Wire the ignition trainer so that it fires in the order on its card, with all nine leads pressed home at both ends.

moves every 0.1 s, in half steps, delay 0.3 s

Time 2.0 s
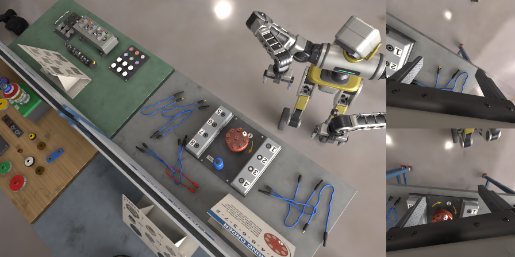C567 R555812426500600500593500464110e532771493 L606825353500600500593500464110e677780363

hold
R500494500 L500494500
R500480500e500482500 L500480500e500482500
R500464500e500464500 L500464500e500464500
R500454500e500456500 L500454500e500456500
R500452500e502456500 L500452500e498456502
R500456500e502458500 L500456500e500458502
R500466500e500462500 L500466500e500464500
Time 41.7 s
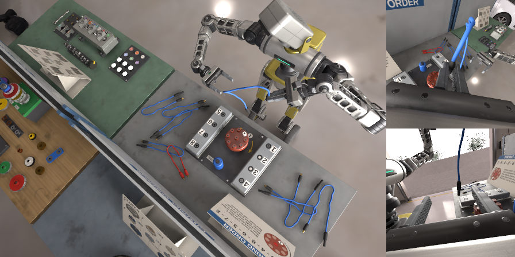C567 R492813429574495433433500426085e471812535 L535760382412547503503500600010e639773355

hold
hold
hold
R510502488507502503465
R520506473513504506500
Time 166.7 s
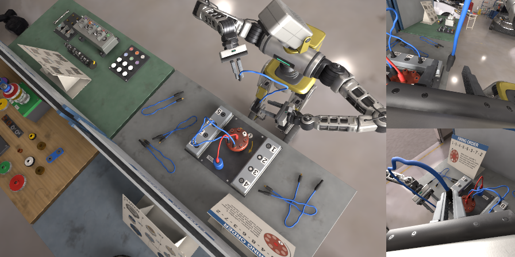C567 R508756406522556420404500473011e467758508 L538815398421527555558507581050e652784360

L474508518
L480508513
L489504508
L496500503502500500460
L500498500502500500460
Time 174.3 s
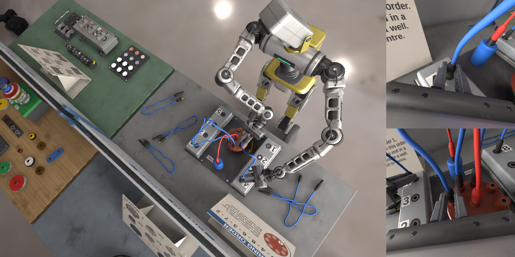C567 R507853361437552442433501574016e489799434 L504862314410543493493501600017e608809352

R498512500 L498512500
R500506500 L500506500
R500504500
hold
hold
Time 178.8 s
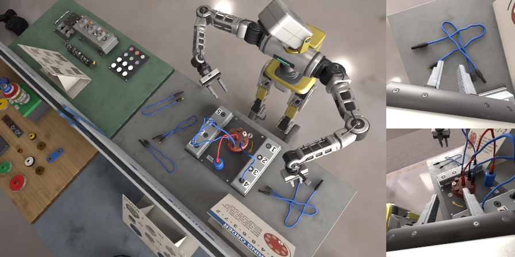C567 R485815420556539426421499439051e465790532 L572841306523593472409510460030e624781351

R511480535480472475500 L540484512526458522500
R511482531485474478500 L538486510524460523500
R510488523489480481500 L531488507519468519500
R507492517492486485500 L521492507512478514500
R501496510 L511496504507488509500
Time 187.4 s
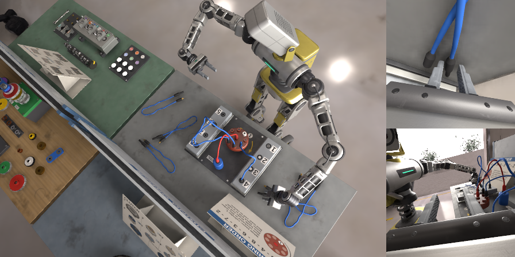C567 R473809447571495430430500429051e471794545 L536882296455588517465501406029e605803333

hold
hold
L500498500
L500482500
L500464500e510476500
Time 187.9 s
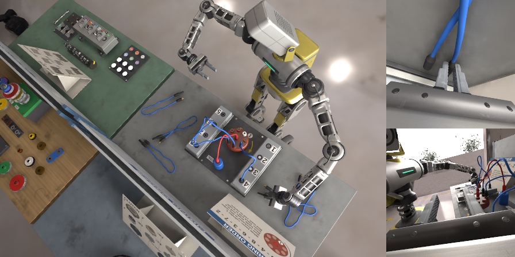C567 R473809447571495430430500429051e471794545 L537883295455588517465501406011e606803333

L500452500e514474502
L500448500500500498500
L503448504497506496500
L507446507495516495500
L514442512492530489500
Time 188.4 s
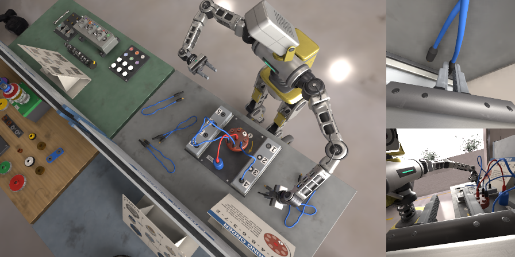C567 R473809447571495430430500429051e470793545 L537876295455588517465500406011e608799333

L519438515489540483500
L521438519485548482500
L523438519483550482500
L523436517481550485500
L520436515480550487500
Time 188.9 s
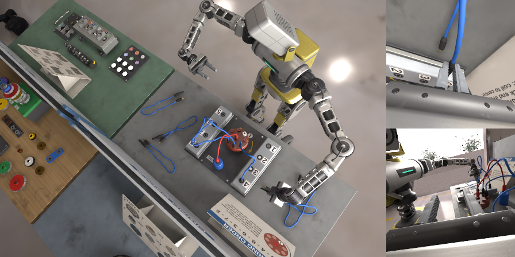C567 R473809447571495430430500429051e470793545 L540860298467592520446498416011e611794334

L520436513480548489500
L520436511478546489500
L517436507478542491500e515482508
L515434504477538493500
L516432502477536495500
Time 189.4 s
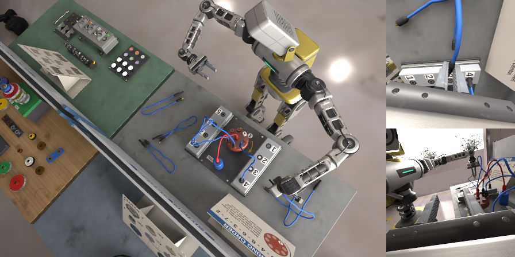C567 R473809447571495430430500429051e470793545 L546842302488598512413495450011e614790335

L516432500477534497500
L512432498475530498500
L512430496476528500500
L511430494476526502500
L511430492474524502500
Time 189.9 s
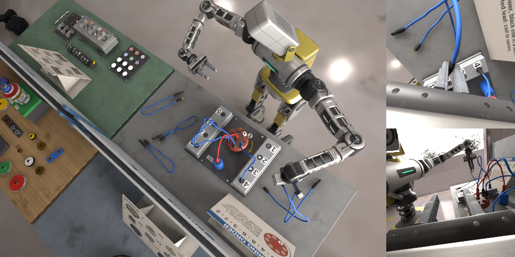C567 R473809447571495430430500429051e470794545 L551824303494600493401493487011e618787337

L509430493474522502500
L509430493476522504500
L509430491477520506500
L508428489477518508500
L508428487477516508500
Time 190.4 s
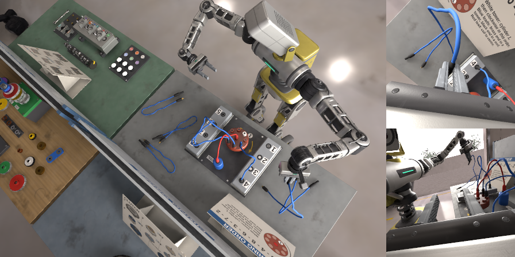C567 R473809447571495430430500429051e470794545 L554804302489595471401492513011e621785338

L506428487477514508500
L506428487477514508500e507488505
L506428487475516510500e509486507
L506428489477516510500
L506428489477514511500
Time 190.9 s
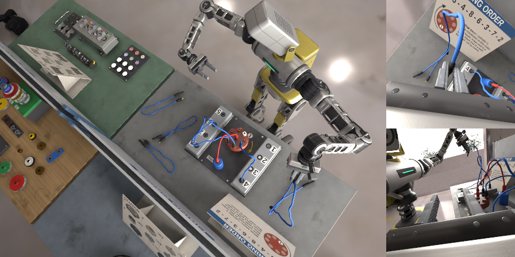C567 R473809447571495430430500429051e471794545 L556784299477586454406491532011e622783339

L506428489477514511500
L506426489478514513500
L506426489478514513500
L504428489480514513500
L503440493483512511500
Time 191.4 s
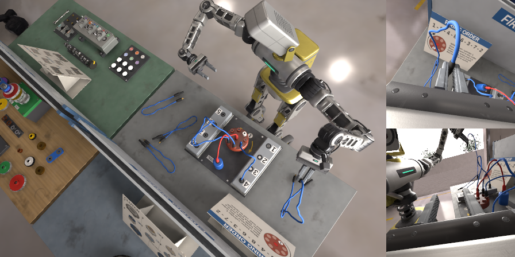C567 R473809447571495430430500429051e470793545 L558764295461572442412491547011e623780340

L503456495487508508500
L503476495493504505500
hold
hold
hold
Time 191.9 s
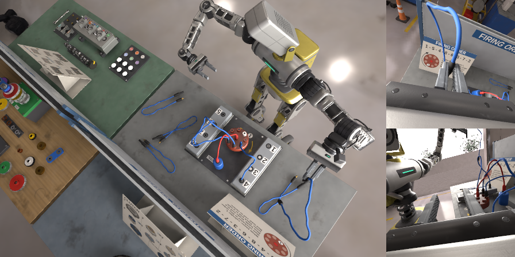C567 R473809447571495430430500429051e470793545 L560747293447557436419491558011e623778340

hold
hold
hold
hold
hold
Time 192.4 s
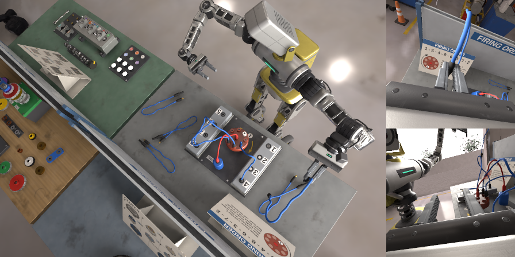C567 R473809447571495430430500429051e471793545 L560746293447556436420491559011e623778340

hold
hold
hold
hold
hold
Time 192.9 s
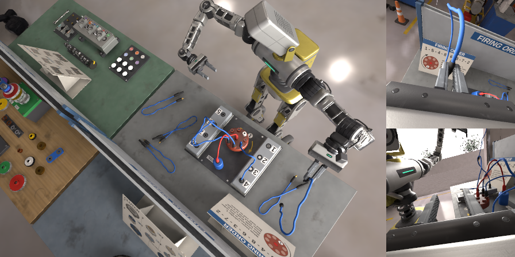C567 R473809447571495430430500429051e471793545 L560746293447556436420491559011e623778340

hold
hold
hold
hold
hold
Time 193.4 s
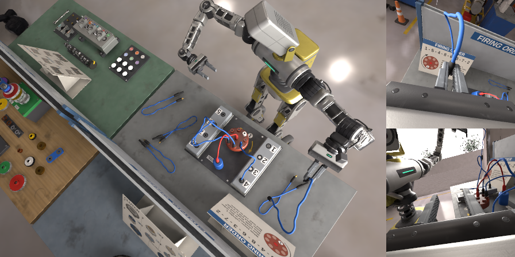C567 R473809447571495430430500429051e471793545 L560746293447556436420491559011e623778340

hold
hold
hold
hold
hold
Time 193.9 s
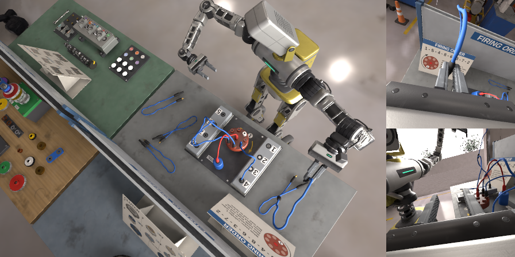C567 R473809447571495430430500429051e471793545 L560746293447556436420491559011e623778340

hold
hold
hold
hold
hold
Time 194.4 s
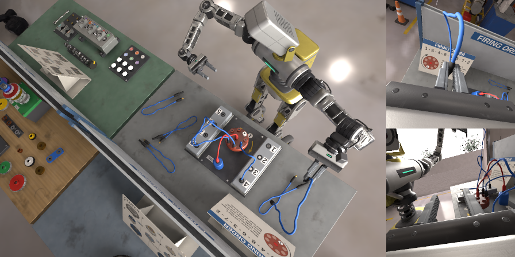C567 R473809447571495430430500429051e471793545 L560746293447556436420491559011e623778340

hold
hold
hold
hold
hold
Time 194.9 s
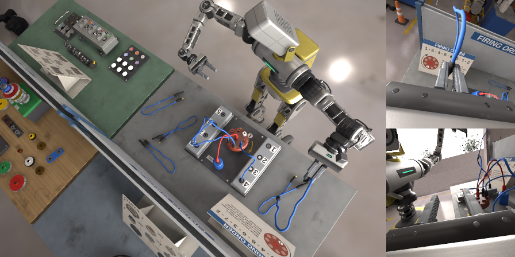C567 R473809447571495430430500429051e471793545 L560746293447556436420491559011e623778340

hold
hold
hold
hold
hold
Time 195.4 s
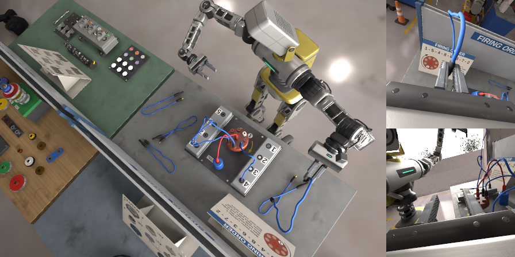C567 R473809447571495430430500429051e471793545 L560746293447556436420491559011e623778340

hold
hold
hold
hold
hold
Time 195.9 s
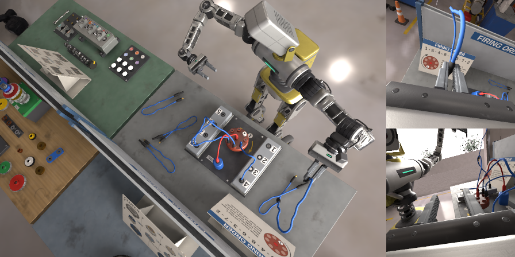C567 R473809447571495430430500429051e471793545 L560746293447556436420491559011e623778340

hold
hold
hold
hold
hold
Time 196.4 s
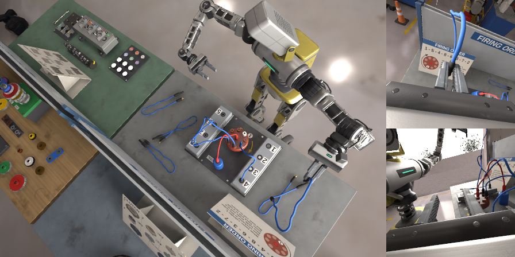C567 R473809447571495430430500429051e471793545 L560746293447556436420491559011e623778340

hold
hold
hold
hold
hold
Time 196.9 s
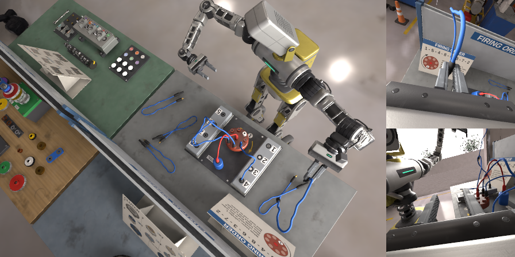C567 R473809447571495430430500429051e471793545 L560746293447556436420491559011e623778340

hold
hold
hold
hold
hold
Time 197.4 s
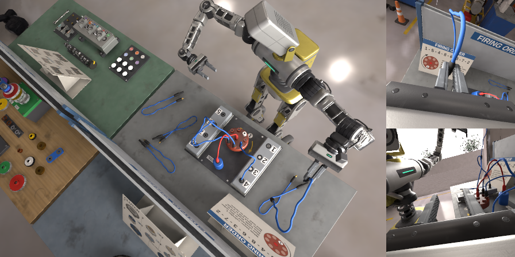C567 R473809447571495430430500429051e471793545 L560746293447556436420491559011e623778340

B498500504
B492500517
B484499535
L509498503498500502500 B477499550
R504500499 B474499557
